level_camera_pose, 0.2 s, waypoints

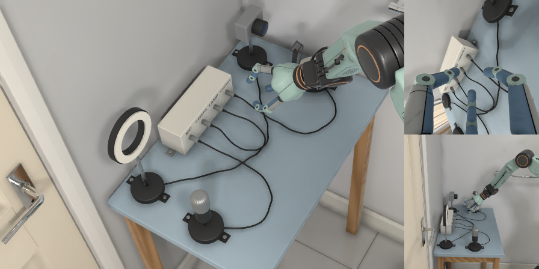R -9 1273 1089, -66 66 37, 52 75 -41, 52, tips 0 -34 147, 30 17 146, -29 17 147. Base. Camera 1380, -10 79 60, 99 12 0
R498818522434566537552575459052t500500500i500500500m500500500 B500500500

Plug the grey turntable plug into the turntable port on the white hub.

R503814519443575534561566456052i501501500m500500501
